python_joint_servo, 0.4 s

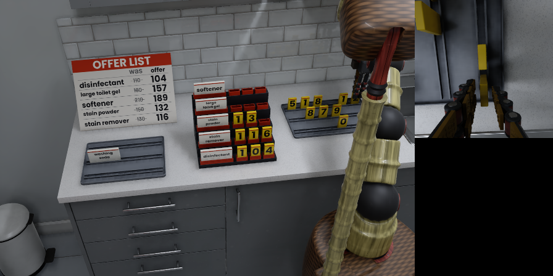R joints 39 38 16 55 0 71 -109, 619 -472 71, 1 0 -100, 94 -35 1, 26. Torso joints 150. Base. Camera -540 814 1142, 70 -33 -63, -45 -89 -3
arm.servo_j([0.679, 0.663, 0.271, 0.966, 0.007, 1.232, -1.894])
arm.gripper.move(0.026)
torso.move(0.150)
base.move(0.000, 0.000, 0.000)

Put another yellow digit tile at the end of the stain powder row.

arm.servo_j([0.679, 0.666, 0.285, 0.976, 0.007, 1.202, -1.894])
